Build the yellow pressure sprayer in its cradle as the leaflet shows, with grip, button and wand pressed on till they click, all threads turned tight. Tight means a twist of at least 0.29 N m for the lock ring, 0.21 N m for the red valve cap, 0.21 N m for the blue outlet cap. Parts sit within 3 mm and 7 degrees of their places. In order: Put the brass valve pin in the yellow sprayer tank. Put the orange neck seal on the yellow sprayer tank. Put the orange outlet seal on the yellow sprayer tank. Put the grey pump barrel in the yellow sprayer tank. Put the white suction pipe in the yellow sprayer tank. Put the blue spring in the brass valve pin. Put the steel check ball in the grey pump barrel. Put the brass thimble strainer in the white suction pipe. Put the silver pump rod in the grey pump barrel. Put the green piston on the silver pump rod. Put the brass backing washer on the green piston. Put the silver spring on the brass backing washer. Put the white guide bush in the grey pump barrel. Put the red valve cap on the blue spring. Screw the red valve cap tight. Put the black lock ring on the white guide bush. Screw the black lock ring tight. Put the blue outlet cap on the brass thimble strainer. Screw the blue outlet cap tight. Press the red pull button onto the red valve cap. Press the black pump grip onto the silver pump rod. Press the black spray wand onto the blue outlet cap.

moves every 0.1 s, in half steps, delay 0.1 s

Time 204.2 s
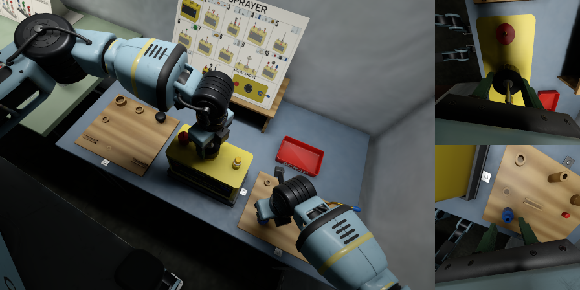C562 R549670288500600500598500519046e574591219 L504638328500600500567500574057e429576345

hold
hold
hold
hold
hold
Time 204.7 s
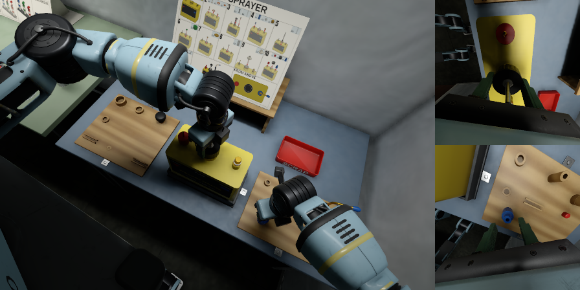C562 R550670288500600500598500519046e574591219 L504638328500600500567500574057e429576345

L500498500
L500496500
L500494500
hold
L503500500
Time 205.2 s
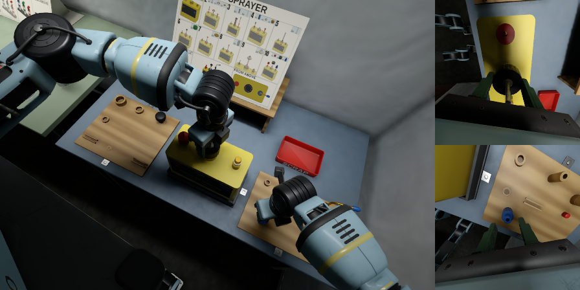C562 R550670288500600500598500519046e574591219 L504637328500600500567500574057e429576345

L503504500
L500506500
L499508499
L500508500
